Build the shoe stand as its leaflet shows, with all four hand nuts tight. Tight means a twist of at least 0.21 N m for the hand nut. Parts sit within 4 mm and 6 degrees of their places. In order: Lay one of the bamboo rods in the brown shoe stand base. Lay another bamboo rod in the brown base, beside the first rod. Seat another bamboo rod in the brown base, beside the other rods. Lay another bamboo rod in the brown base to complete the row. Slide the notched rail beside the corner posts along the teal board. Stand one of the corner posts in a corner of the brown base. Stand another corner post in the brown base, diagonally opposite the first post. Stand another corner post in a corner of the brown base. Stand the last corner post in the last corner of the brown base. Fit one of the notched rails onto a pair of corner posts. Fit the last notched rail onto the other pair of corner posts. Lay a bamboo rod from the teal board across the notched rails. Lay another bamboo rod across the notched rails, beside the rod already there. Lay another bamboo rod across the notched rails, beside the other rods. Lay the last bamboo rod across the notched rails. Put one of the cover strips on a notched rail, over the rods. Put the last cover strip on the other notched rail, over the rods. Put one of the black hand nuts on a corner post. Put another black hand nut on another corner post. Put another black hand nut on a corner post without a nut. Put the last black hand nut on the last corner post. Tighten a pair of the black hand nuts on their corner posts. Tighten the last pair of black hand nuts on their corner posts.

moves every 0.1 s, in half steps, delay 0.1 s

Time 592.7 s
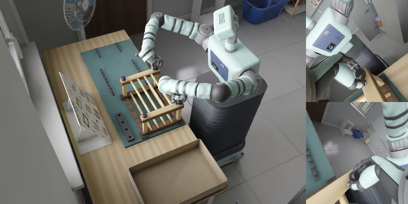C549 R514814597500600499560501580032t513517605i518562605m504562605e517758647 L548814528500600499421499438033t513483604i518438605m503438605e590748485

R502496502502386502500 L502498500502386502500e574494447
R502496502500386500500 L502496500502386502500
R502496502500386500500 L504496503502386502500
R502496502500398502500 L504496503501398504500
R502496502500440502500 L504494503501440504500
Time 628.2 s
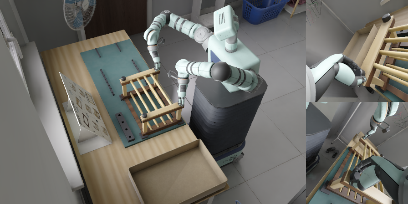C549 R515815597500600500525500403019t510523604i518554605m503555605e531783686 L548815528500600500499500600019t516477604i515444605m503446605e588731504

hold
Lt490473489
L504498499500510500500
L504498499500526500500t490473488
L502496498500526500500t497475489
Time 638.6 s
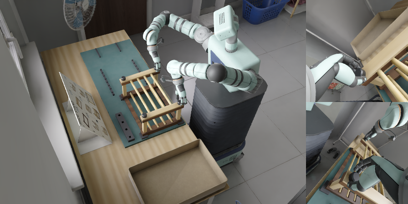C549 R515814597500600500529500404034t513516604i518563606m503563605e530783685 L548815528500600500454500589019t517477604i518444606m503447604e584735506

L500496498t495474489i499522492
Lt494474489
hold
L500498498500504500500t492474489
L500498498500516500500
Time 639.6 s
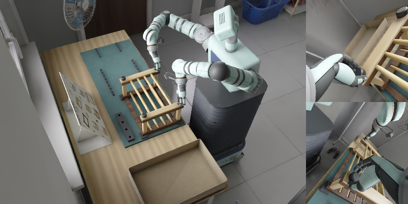C549 R515814597500600500529500404034t513516604i518563606m503563605e530783685 L548815528500600500477500597018t519476604i518443606m503447604e586732506

Rt500497500i500502500m500502500 Lt496481493i499517494m501503499
Ri500503500m500503500 L500496498t497493499i500506499m500501500
R502496498t500497500 Lt500501500i500499500m499500500
R502494498 L500494498t500501500m500499500
R502492498 L502492498t500501500i500498500m500498500
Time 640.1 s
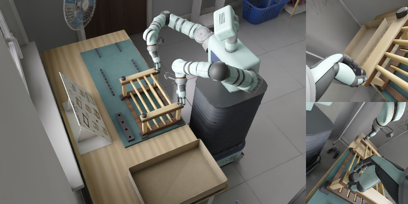C549 R515814597500600500529500404038t513514604i518565606m503565605e530783685 L548815528500600500477500597021t519478605i518442606m503447604e586732506

R504482501 L502482500t500501500i500498500m500498500
R504470501 L504470501t499505500i500495500m500494500
R506460501 L506460501t496509500i500493500m500489500
R512456504 L512456502t495508500i500495499m500491500
R529450512 L529452510t496504500
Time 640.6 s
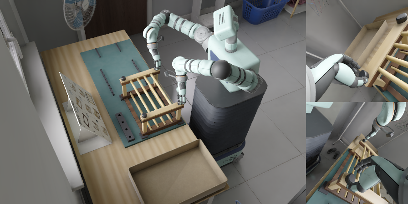C549 R515809597500600500529500404040t513513604i518565606m503566605e530781685 L548809528500600500478500598032t518483605i518437606m503440605e589729506

R548446521 L548448521t497501500
R559448526 L559448526
R559456526 L559454526
R548466521 L548466521
R533476512 L532478514
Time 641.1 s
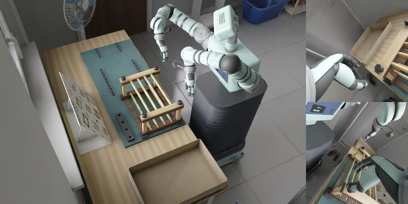C549 R527796603499600500529500404040t513513604i518565606m503566605e536772691 L560796533499600500478500598040t513487605i518434605m503434605e599720507

R515488506 L515488506
hold
hold
L504498499
hold
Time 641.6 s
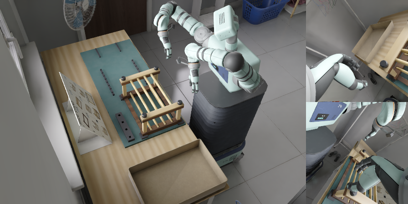C549 R530793605500600500529500404040t513513604i518565606m503566605e539770693 L564793535500600500478500598040t513487605i518434605m503434605e601719507

hold
hold
hold
hold
R504496499
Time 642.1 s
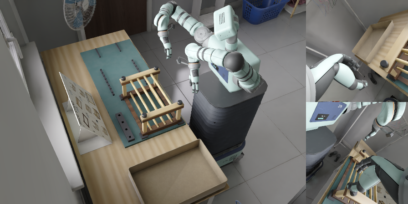C549 R530793605500600500529500404040t513513604i518565606m503566605e539770693 L564793535500600500478500598040t513487605i518434605m503434605e601719507

hold
hold
hold
hold
hold
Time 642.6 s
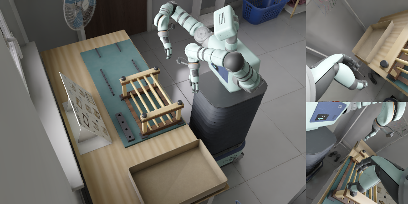C549 R531793604500600500529500404040t513513604i518565606m503566605e539770693 L564793535500600500478500598040t513487605i518434605m503434605e601719507

done
